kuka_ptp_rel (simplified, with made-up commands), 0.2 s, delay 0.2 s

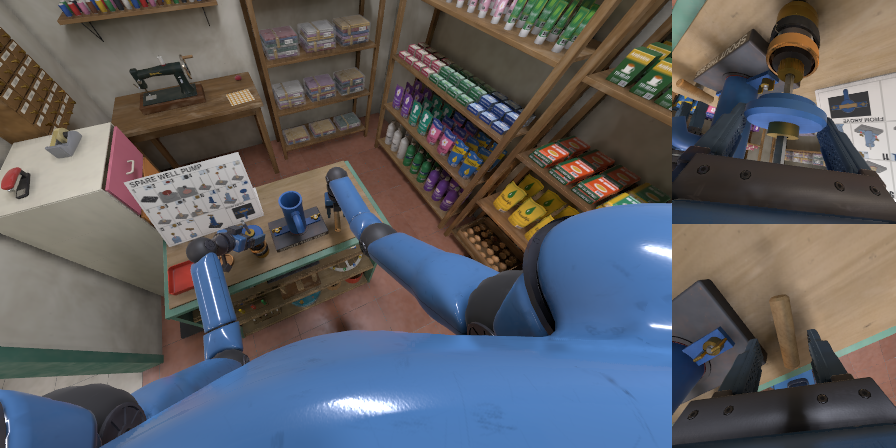R joints -6 38 46 0 -84 -164, 639 -154 92, -1 0 -100, -17 -99 0, 56. L joints 10 3 99 32 -71 -48, 578 194 166, 57 -41 -72, 58 81 0, 87. Torso joints 820. Base. Camera 100 -16 901, 51 -13 -85, -24 -97 0

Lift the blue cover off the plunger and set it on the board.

R: PTP_REL {A1 -0.76, A2 3.34, A3 2.19, A4 0.01, A5 -5.44, A6 0.76}
L: PTP_REL {A1 -0.03, A2 2.57, A3 5.73, A4 -0.53, A5 -7.11, A6 4.29}
L: GRIP(71.7)
